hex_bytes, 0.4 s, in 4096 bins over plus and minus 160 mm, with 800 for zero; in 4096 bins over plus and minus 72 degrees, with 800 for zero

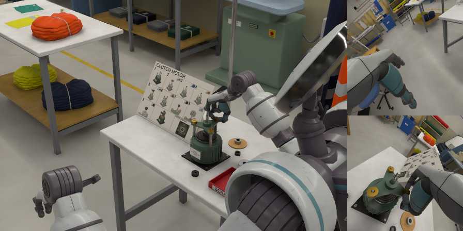R 189 993 1702, 0 100 0, -70 0 72, 7, tips 24 40 132, 26 78 135, 9 55 79. L -348 923 983, 0 100 0, 69 0 -73, 119, tips 21 13 152, 30 -130 154, 6 -130 154. Base. Camera 1924, 0 49 87, 100 0 0

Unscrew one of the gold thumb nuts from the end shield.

80081180A8068004BCFFF7F97B68307F9839829800800800800800800800800800000800800800800800800800800800800800800
